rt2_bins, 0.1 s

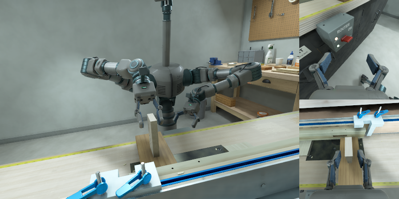R 702 -249 1003, 79 0 -62, 0 -100 0, 48. L 450 -42 832, 54 -68 -50, -78 -62 0, 96. Base. Camera 1113 -317 1204, -94 16 -30, 19 98 -8

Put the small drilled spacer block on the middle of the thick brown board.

0 125 128 130 128 128 128 113 128 128 128 128 128 128 0 128 128 128
